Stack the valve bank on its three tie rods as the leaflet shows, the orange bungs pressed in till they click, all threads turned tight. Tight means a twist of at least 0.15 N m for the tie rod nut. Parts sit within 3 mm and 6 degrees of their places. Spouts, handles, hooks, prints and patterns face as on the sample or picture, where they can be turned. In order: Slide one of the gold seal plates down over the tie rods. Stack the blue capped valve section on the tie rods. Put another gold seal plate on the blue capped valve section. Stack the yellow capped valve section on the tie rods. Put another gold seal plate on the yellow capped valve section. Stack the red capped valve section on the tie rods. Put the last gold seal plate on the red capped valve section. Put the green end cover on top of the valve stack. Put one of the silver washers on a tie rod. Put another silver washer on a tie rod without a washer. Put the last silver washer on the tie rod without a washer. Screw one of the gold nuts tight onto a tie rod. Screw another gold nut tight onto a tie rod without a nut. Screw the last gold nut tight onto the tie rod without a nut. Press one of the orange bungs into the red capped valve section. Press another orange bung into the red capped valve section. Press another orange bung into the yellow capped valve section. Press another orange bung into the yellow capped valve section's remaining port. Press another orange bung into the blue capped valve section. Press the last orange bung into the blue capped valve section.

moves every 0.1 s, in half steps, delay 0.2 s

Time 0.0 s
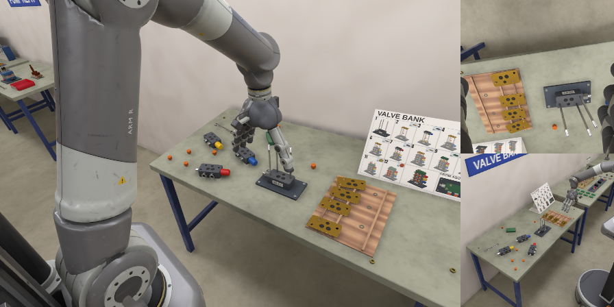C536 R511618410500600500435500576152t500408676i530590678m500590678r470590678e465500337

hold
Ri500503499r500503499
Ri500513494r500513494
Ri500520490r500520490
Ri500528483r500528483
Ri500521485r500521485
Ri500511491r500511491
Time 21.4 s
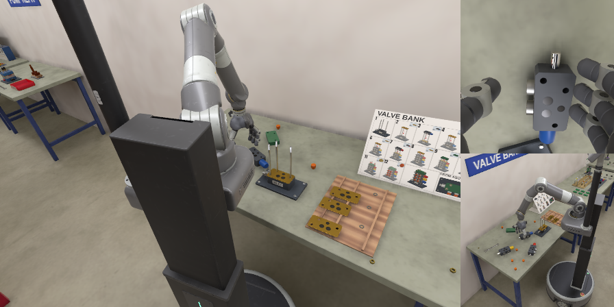C536 R495694536502600501587497549084t500445676i530553678m500553678r470552678e470542488

R571500461
R559508469500498502500
R530512483
R508508494
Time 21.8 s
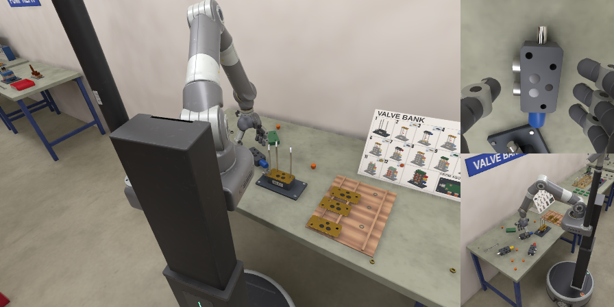C536 R506693530502600501587497549084t500445676i530553678m500553678r470552678e477539486

hold
hold
hold
R500520502t500504500i500495500m500495500r500495500
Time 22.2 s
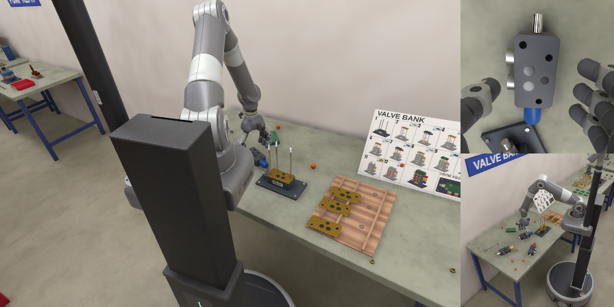C536 R508694529502600501587498550084t500445676i530553678m500553678r470552678e481539486

R500538502
R500542500t500504500i500495500r500495500
R500536500500502498500t500505500i500495500m500495500r500495500
R498524500t500505500i500495500m500495500r500495500
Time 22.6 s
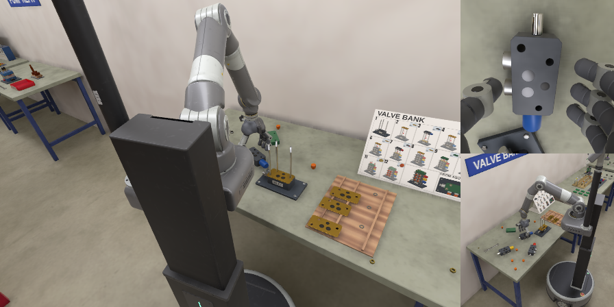C536 R508700530502600501587498550078t500448676i530549678m500549678r470549678e482543488

R498516500t500505500i500495500m500495500r500495500
Rt500505500i500495500m500495500r500495500
Rt500505500i500495500m500495500r500495500
Rt500505500i500495500m500495500r500495500
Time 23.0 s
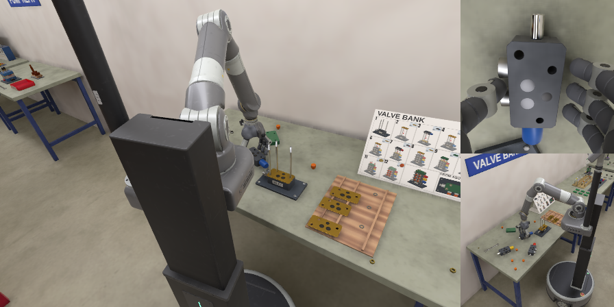C536 R508705530503600501587497549068t500453676i530543678m500544678r470543678e482548491

Rt500505500i500495500m500494500r500495500
Rt500500499i500495500m500494500r500495500
R502500500i500494500m500494500r500495500
Ri500494500m500499500r500499500
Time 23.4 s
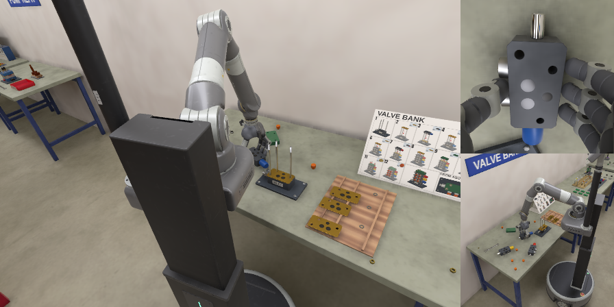C536 R508705529503600501587497549058t500457676i530538678m500538679r470538678e482548491

Rt500507499i500498499m500497499r500498499
Rt500520496i500494498m500492498r500493498
Rt500530492i500488496m500486496r500487496
Rt500532491i500485496m500484496r500485496
Ri500484496r500484496
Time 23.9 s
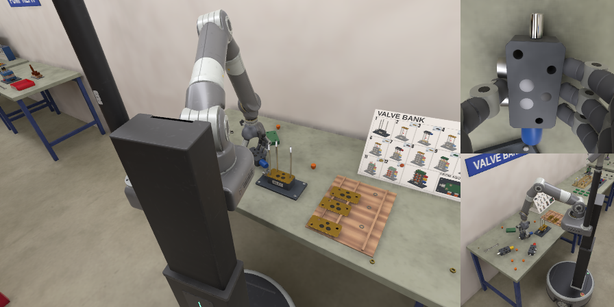C536 R508705530503600501587497549055t500457676i530535678m500535678r470535678e482548491

Rm500484496
hold
hold
R502496500
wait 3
R500488500
R500478500
R500462500
R500444498500498500500
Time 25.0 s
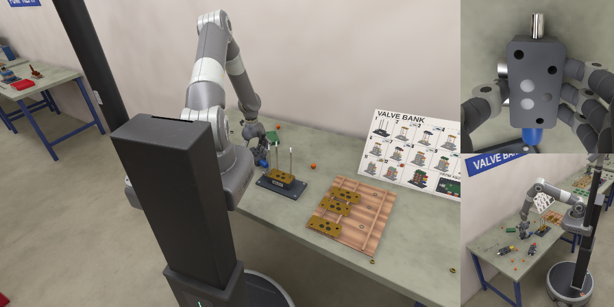C536 R508705529503600501587497549053t500458675i530535678m500535678r470535678e482547491

R504412490500492500500
R510390482500486500500
R516380472500480500500
R517382462498478500500
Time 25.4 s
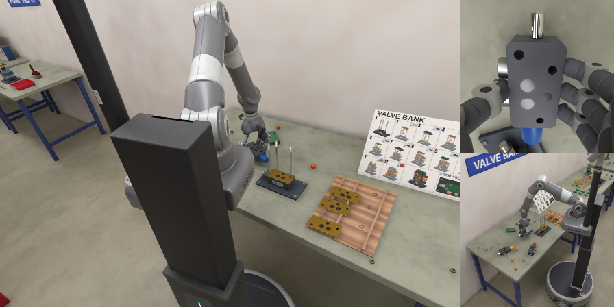C536 R508693529503600501586497551053t500458675i530535678m500535678r470535678e481538486

R521384456498476500500
R525388448498476500500
R529392439498476500500
R533398435498478500500
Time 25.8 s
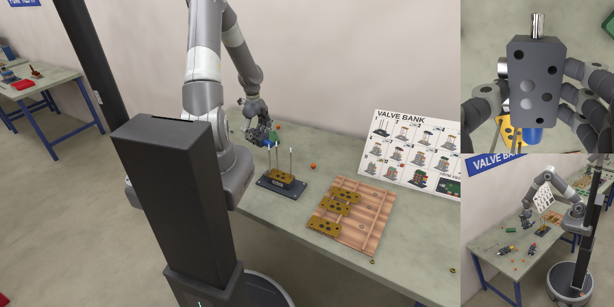C536 R512668521503600503576496565053t500458675i530535678m500535678r470535678e481519469

R537406427498482500500
R541418419496486500500
R546438407496492500500
R550462401
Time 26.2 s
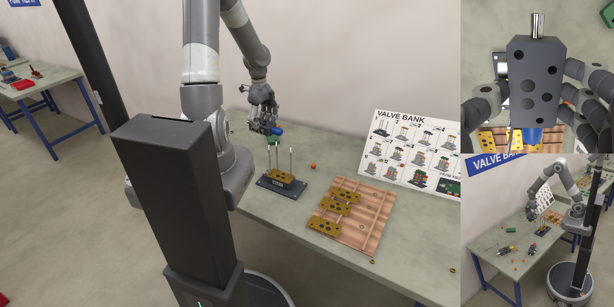C536 R519647507502600503564496576053t500458675i530535678m500535678r470535678e482505448

R548496403
R543522413
R527528446498500500500
R512520478
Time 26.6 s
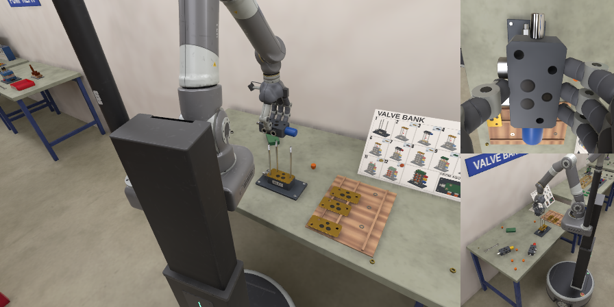C536 R529640486502600503561496579053t500458675i530535678m500535678r470535678e484498433

R502508494
hold
hold
R500498500498500498500
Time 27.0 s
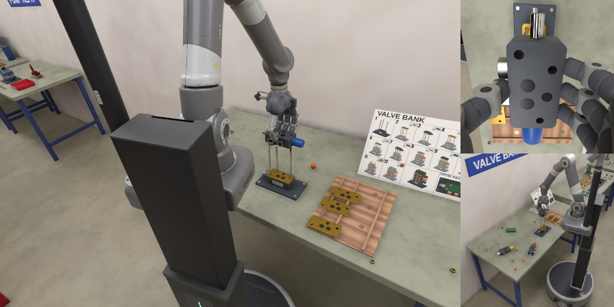C536 R533646478502600502561497579053t500458675i530535678m500535678r470535678e487499434

R498506500496500498500
R498512500
R500514500
R500512498
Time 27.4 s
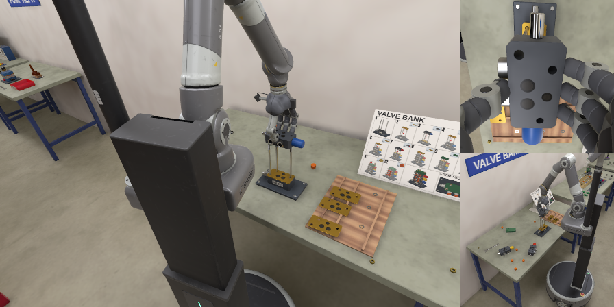C536 R533647478503600501561498579053t500458675i530535678m500535678r470535678e487500435

R500512498
R498524498
R500542500
R500562500
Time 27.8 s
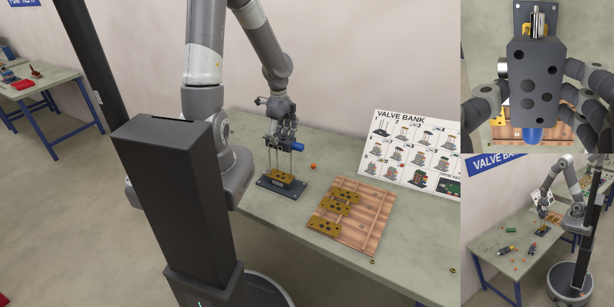C536 R533651478503600500561498579053t500458675i530535678m500535678r470535678e489501439

R500576500
R500582498
R500580498
R500574498
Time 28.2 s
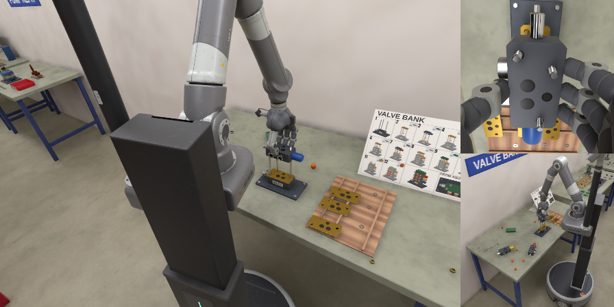C536 R533666478503600500561498579053t500458675i530535678m500535678r470535678e496508450

R500568498
R500548500
R500526500
R500510498
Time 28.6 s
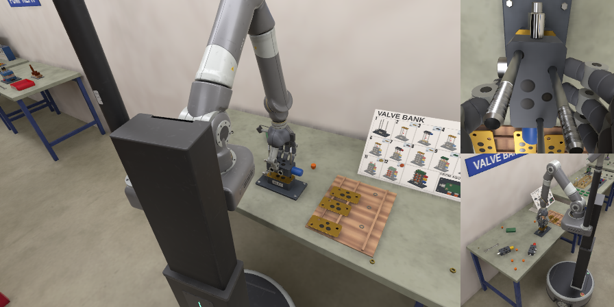C536 R533684478503600500561498579053t500458675i530535678m500535678r470535678e508520461

R500502498500500498500
hold
R500496500
hold
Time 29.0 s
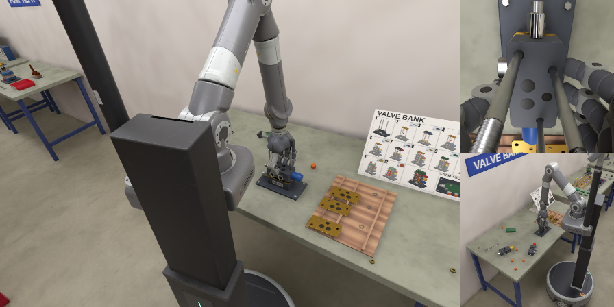C536 R533689478503600500561498579053t500458675i530535678m500535678r470535678e511524463

hold
R500500500t500523494i500488497m500487497r500488497
Rt500508499i500496499m500496499r500496499
Rt500499500i500501500m500501500r500501500
R500494500t500498500i500502500m500502500r500502500
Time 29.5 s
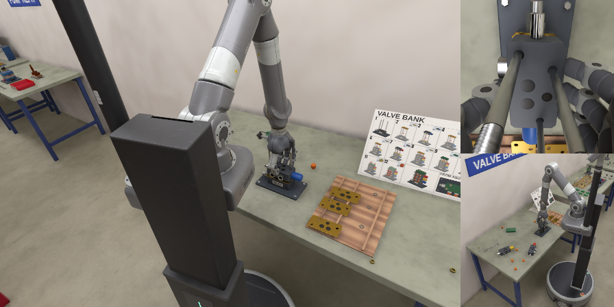C536 R533689478504600501561497579053t500458675i530535678m500535678r470535678e512524463

Rt500497500i500503500m500503500r500503500
Rt500496500i500504500m500504500r500505500
Rt500492500i500510500m500511500r500510500
Rt500495500i500509500r500509500
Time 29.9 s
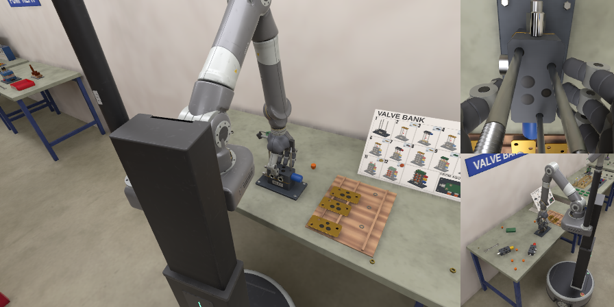C536 R533689478504600501561497579058t500456676i530537678m500537678r470537678e511524463

Rt500498500i500507500
hold
hold
hold
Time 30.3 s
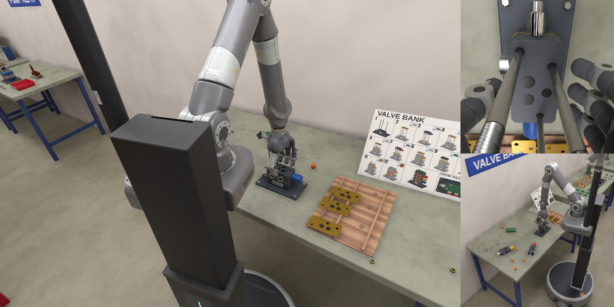C536 R533689478504600500561497579073t500450676i530546678m500547678r470546678e511524463

hold
hold
R500502500
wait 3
R500482500t500503500i500499500m500499500r500499500
R502462498t500512499i500494500m500494500r500494500
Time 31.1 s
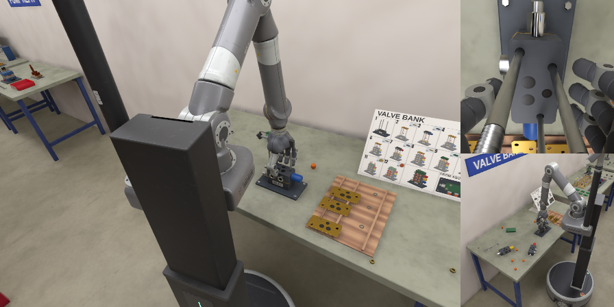C536 R533689478504600500561497579074t500450676i530547678m500548678r470547678e511524463

R508448494t500503500i500498500m500498500r500498500
R522446490t500512498i500493499m500492499r500493499
R560464477500500502500t500497500i500499500m500499500r500500501
R591488462500498502500t500497501i500500501r500501501
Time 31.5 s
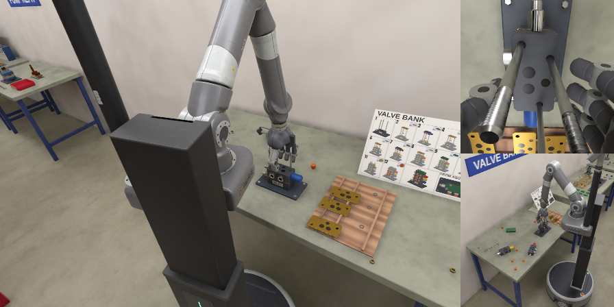C536 R533682478504600500561497579064t500457675i530544678m500544678r470544678e507519459

R609506454500498502500e568518471
R609518454500498502500i500501500
R605528454m500501500
R605536454500498500500
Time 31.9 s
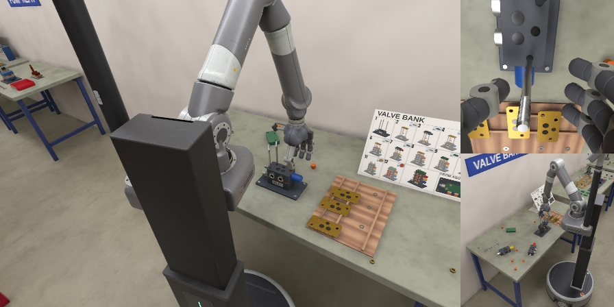C536 R551678470502600501561498580064t500455676i530543678m500543678r470544678e516518451

R605542456500498500500
R601546456500498500500
R593552460500498500500
R581556465
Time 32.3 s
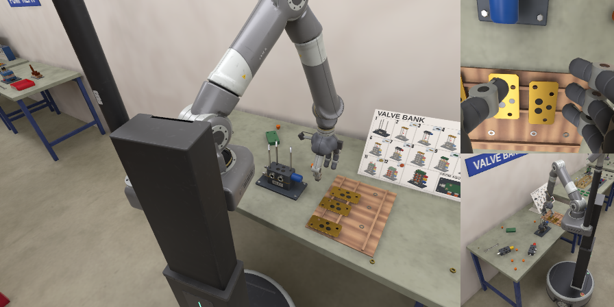C536 R575686460501600500559499581066t500455676i530543678m500543678r470544678e533527446

R554544477
R524528492
R504512500
hold
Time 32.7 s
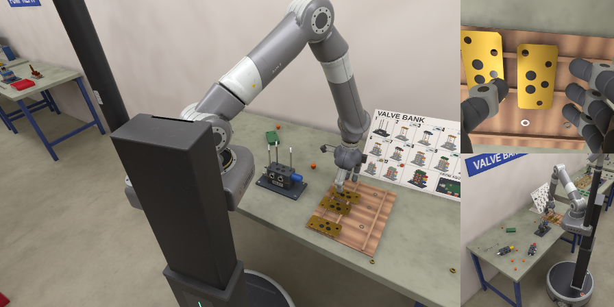C536 R592697453500600500559500581066t500455676i530543678m500543678r470544678e547540441

hold
R500524500t500504500i500496500m500496500r500495500
R500544500t500505500i500495500m500495500
R500542500t500505500i500495500m500495500r500495500
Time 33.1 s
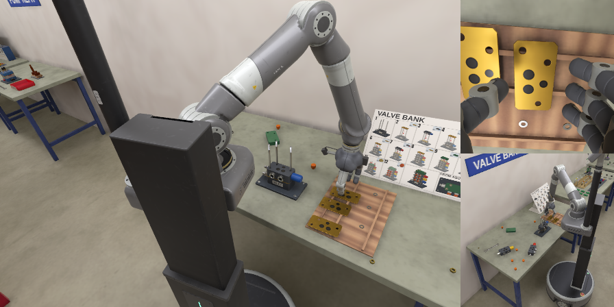C536 R593699453501600500559499581066t500454676i530543678m500543678r470544678e548542441

R500526500t500505500i500495500m500495500r500494500
R498512500t500506500i500495500m500495500r500494500
Rt500506500i500495500m500495500r500494500
Rt500506500i500495500m500495500r500494500
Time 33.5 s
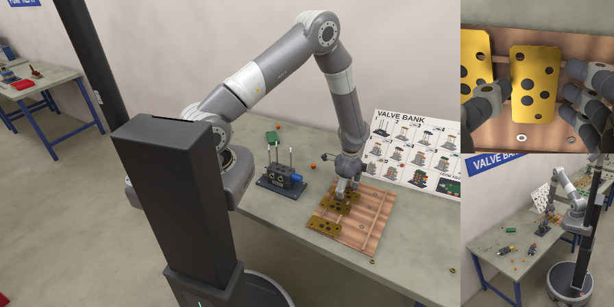C536 R593707452501600500559499581056t500459676i530538678m500538678r470538679e551548442

Rt500506500i500495500m500495500r500494500
Rt500506500i500495500m500495500r500494500
Rt500506500i500495500m500495500r500494500
Rt500506499i500495500m500495500r500494499
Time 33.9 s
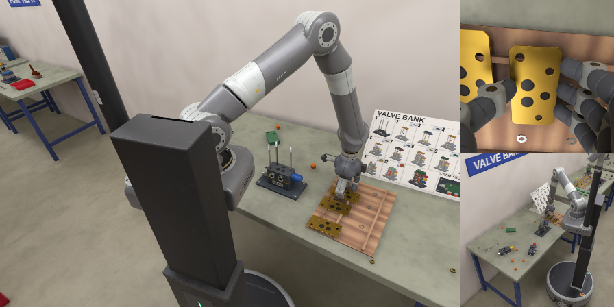C536 R593707452501600500559499581045t500464676i530532678m500532678r470532678e551548442

Rt500506499i500495500m500495500r500494499
Rt500506500i500495500m500495500r500498500
Rt500501500i500499500m500495500r500499500
Rt500504499i500499499m500498499r500498499
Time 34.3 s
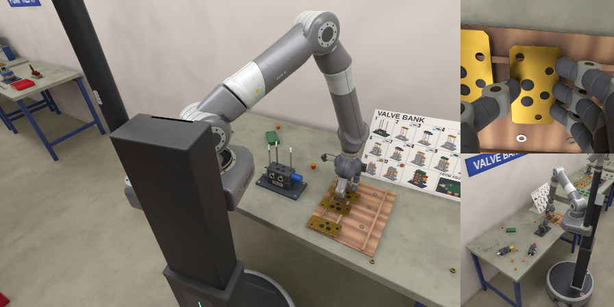C536 R593707453501600500559499581034t500469676i530527678m500527678r470527678e551548442

Rt500508497i500496498m500496498r500495498
Rt500513496i500494498m500493498r500493498
Rt500514496i500493498
hold
R498496500
R498484500
R500464500
R496444502
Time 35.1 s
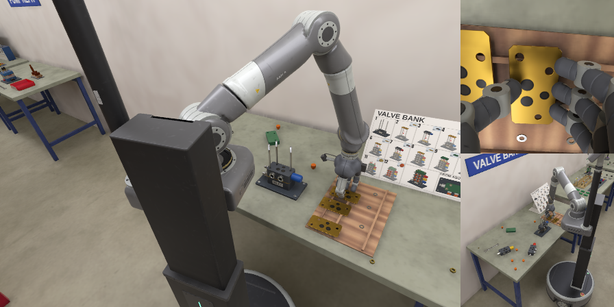C536 R593706453501600500559499581034t500470676i530527678m500527678r470527678e551548442

R486416506
R474394510
R462386517
R450386521
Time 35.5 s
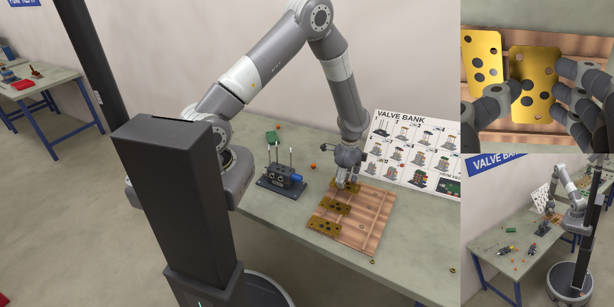C536 R591691454501600501559499581034t500470676i530527678m500527679r470527678e545538441

R442390525500502502500
R436396527
R427402531
R419408535498502502500
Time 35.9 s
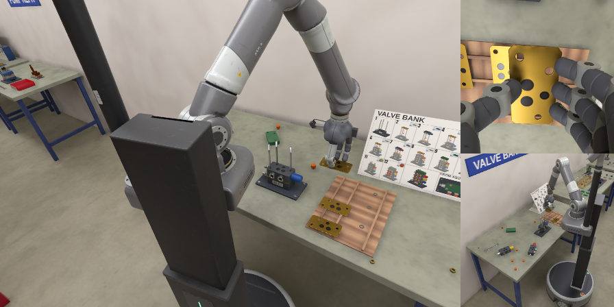C536 R579667458501600501559498581034t500470676i530527678m500527679r470527678e528518439

R411420540
R403434544
R395456546
R391480548500502502500
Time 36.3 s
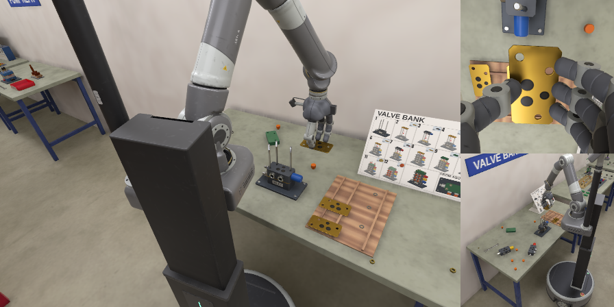C536 R561648466501600501560498580034t500470676i530527678m500527679r470527678e506505434

R393510548
R405530544
R438534527
R472526512
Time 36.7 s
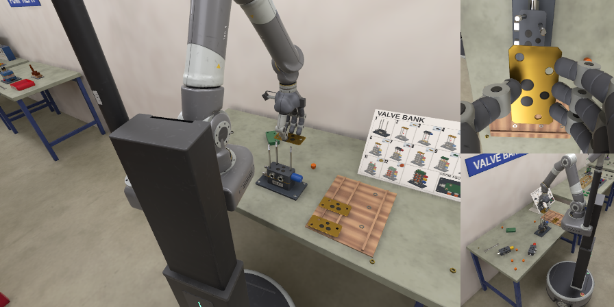C536 R537646477501600501561499580034t500470676i530527678m500527679r470527678e493500432

R492512502
R500502500500500500500
hold
hold
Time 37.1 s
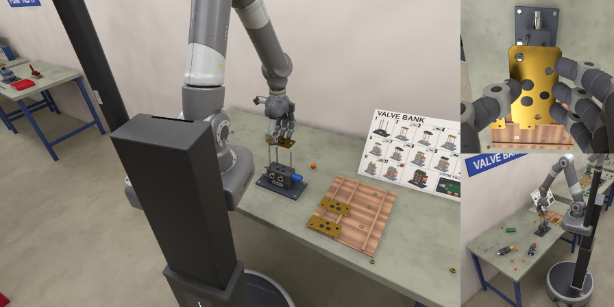C536 R531651479501600501561499579034t500470676i530527678m500527679r470527678e492501436

R500506500
R500512500
R500516500
R500520502
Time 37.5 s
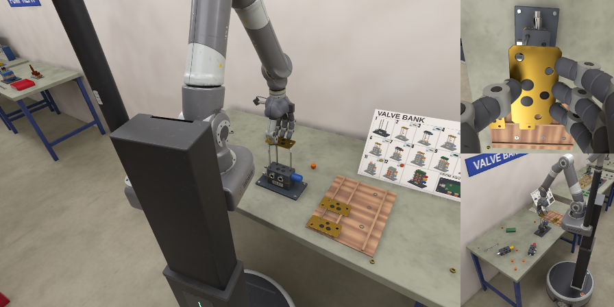C536 R531651479501600500561499579034t500470676i530527678m500527679r470527678e492501437

R500520500
R500520500
R500530500
R498548500
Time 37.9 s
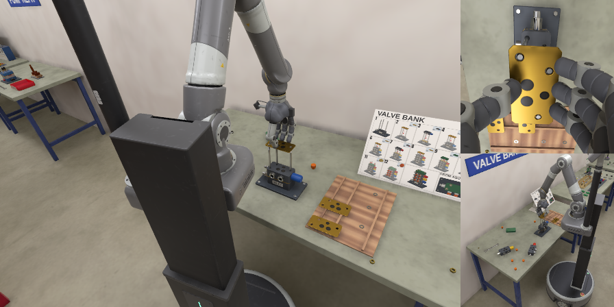C536 R531656480501600500561499580034t500470676i530527678m500527679r470527678e495503440

R500568500
R500582500
R500586500
R500578498
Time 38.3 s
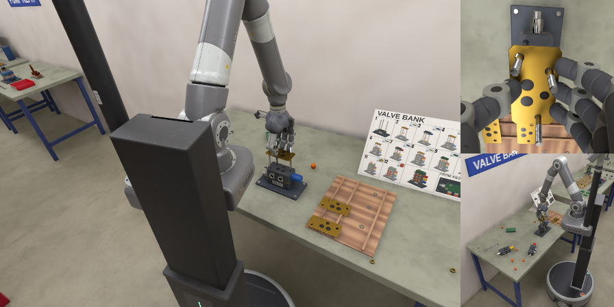C536 R531669480501600500561499579034t500470676i530527678m500527679r470527678e500508448

R500558500
R500536500
R500520498
R500508500
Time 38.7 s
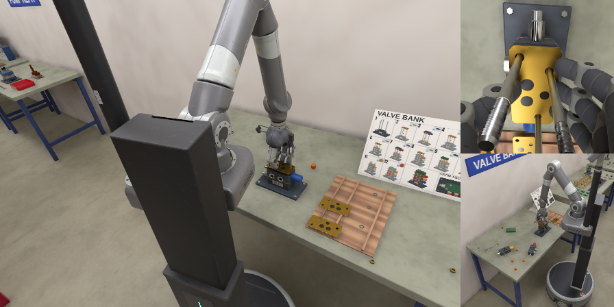C536 R531684480501600500561499579034t500470676i530527678m500527679r470527678e510520459

R500502500
hold
hold
R500500500t500511496i500494498m500494498r500494498
Rt500503498i500501499m500500499r500500499
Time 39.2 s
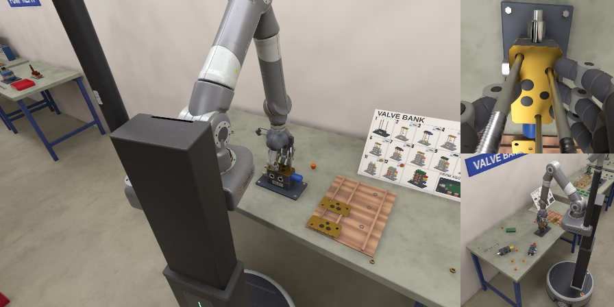C536 R531686480501600500561499579034t500470676i530527678m500527679r470527678e512522460

Rt500494500i500507500m500507500r500507500
Rt500491500i500510500m500510500r500510500
Rt500490501m500509500r500509500
Rt500494500
hold
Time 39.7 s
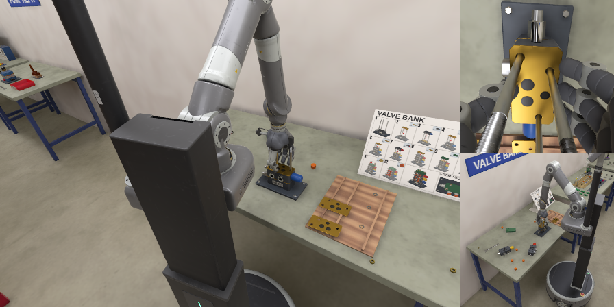C536 R531686480501600500561499579046t500465676i530534678m500534678r470534678e512522460

hold
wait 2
R500480500t500492500i500509500m500508500r500509500
R500454500t500485500i500516500m500515500r500516500
R498422502t500486500m500514500r500514500
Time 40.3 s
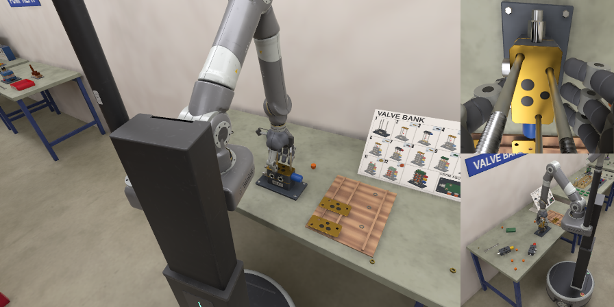C536 R531686480501600500561499579054t500460676i530537678m500537678r470537678e512522460

R494398504
R488384514i500503500
R480382524498502500500
R469388539
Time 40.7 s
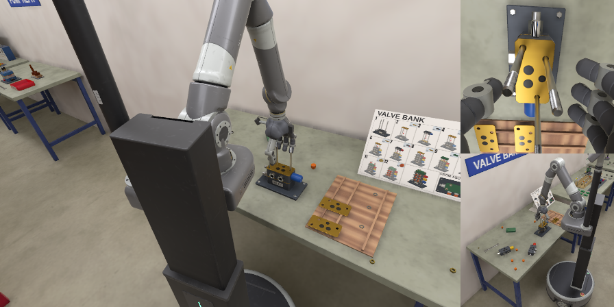C536 R531670480501600501561499580081t500447676i530552678m500551678r470552678e502511450

R457398553
R445414569
R435432581
R428452589498504500500
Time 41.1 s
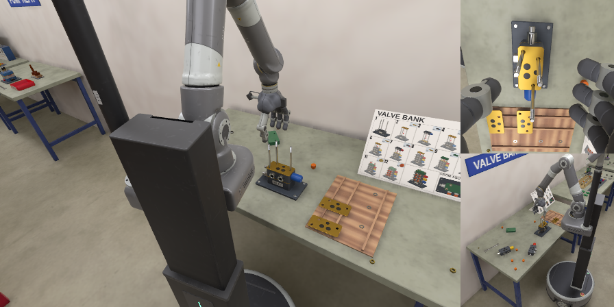C536 R524645488501600501561498579083t500446676i530553678m500552678r470552678e487500436

R424472595500506500500
R420490597502508502500
R422504597500510502500
R422516595500512500500
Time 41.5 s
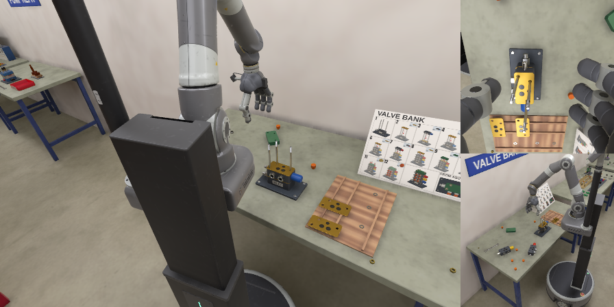C536 R509634507502600500563499578083t500446676i530553678m500552678r470553678e481500438

R422526595502512500500
R424536593504510500500
R426542589502510500500
R428550587502512500500
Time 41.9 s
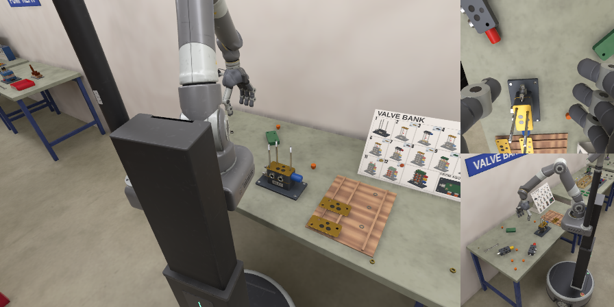C536 R491637529502600500570499572083t500446676i530553678m500552678r470553678e476507453

R430556587504512500500e459562573
R433562583504510500500
R435568581504510500500
R439576579504512500500
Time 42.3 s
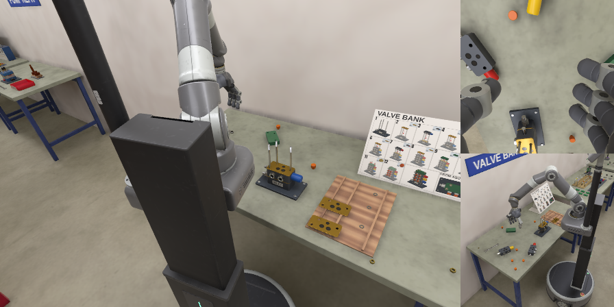C536 R475648549502600500576499565083t500446676i530553678m500552678r470553678e468519470

R441582575504512500500
R445588567502510500500
R453594561504510500500
R463602553504510502500
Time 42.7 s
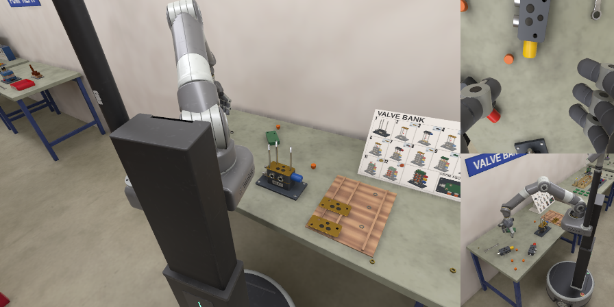C536 R460664566503600500581498558083t500446676i530553678m500552678r470553678e460538485

R471604541504508502500
R482590526
R494566512
R502532504
